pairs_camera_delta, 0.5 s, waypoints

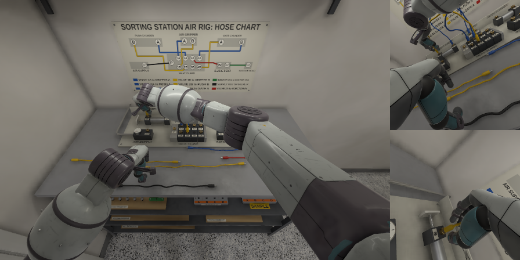R -287 -121 922, 8 41 91, -71 -62 34, 23, tips 21 36 154, 34 79 154, 9 80 154. L -209 162 654, 0 67 74, 10 74 -67, 35, tips 23 -20 140, 23 -96 142, 9 -54 93. Base. Head 0 45. Camera 665, 0 -71 -71

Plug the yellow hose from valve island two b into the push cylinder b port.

R: position x=+0 y=+9 z=+5 grip=-1 thumb thumb_x=+0 thumb_y=+0 thumb_z=+0 middle middle_x=+0 middle_y=+0 middle_z=+1 | L: position x=+0 y=+0 z=+0 grip=+1 thumb thumb_x=+0 thumb_y=+0 thumb_z=+0 index index_x=+0 index_y=-1 index_z=+0 middle middle_x=+0 middle_y=+0 middle_z=+0 | base forward=+0 left=+0 turn_left=+0.0
